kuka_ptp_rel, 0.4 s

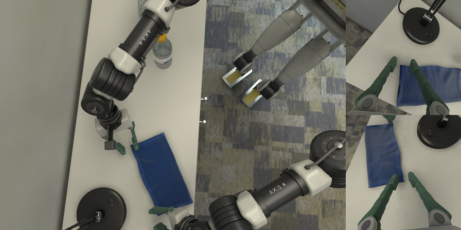R joints 130 4 -123 29 -41 49 73, 852 -105 46, 20 51 -84, 93 -36 0, 30. L joints 127 -2 -130 18 -36 37 119, 929 137 47, 47 -31 -83, -40 -91 12, 39. Torso joints 367. Camera 741 -12 859, -9 -10 -99, -76 65 1

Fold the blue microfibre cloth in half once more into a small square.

R: PTP_REL {A1 3.88, A2 8.78, A3 6.33, A4 13.92, A5 -4.72, A6 -7.40, A7 -1.97}
L: PTP_REL {A1 5.02, A2 9.28, A3 11.16, A4 21.79, A5 -6.84, A6 -17.63, A7 0.19}
